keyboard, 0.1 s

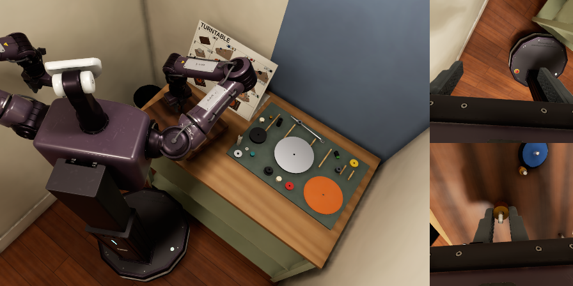R -89 1205 812, 1 100 0, 82 0 57, 20. L -612 1102 799, 0 100 0, 99 0 -15, 110. Base. Camera 1293, 5 88 47, 100 -6 0

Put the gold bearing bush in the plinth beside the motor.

R> f7 w1 x9
